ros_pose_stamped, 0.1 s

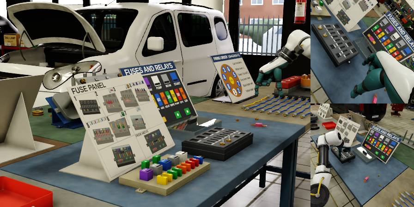R 452 -406 192, 0 0 -100, 99 -15 0, 53, tips 15 0 126, 15 92 126, 6 44 74, -10 40 67, -21 39 60. Base. Camera 904 1206 457, -1 -98 -19, -100 1 1
pose: {position: {x: 0.4520, y: -0.4064, z: 0.1925}, orientation: {x: 0.758, y: 0.652, z: 0.002, w: 0.001}}
gripper: {position: 0.0526}
thumb: {thumb_x: 0.0151, thumb_y: 0.0000, thumb_z: 0.1259}
index: {index_x: 0.0154, index_y: 0.0915, index_z: 0.1260}
middle: {middle_x: 0.0060, middle_y: 0.0438, middle_z: 0.0744}
ring: {ring_x: -0.0100, ring_y: 0.0400, ring_z: 0.0666}
little: {little_x: -0.0210, little_y: 0.0387, little_z: 0.0598}
base: {forward: 0.0000, left: 0.0000, turn_left: 0.000}

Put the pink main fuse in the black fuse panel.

pose: {position: {x: 0.4489, y: -0.4262, z: 0.1840}, orientation: {x: 0.810, y: 0.587, z: 0.001, w: 0.007}}
gripper: {position: 0.0461}
thumb: {thumb_x: 0.0151, thumb_y: 0.0029, thumb_z: 0.1248}
index: {index_x: 0.0154, index_y: 0.0825, index_z: 0.1141}
middle: {middle_x: 0.0060, middle_y: 0.0438, middle_z: 0.0742}
ring: {ring_x: -0.0101, ring_y: 0.0402, ring_z: 0.0664}
little: {little_x: -0.0207, little_y: 0.0386, little_z: 0.0598}
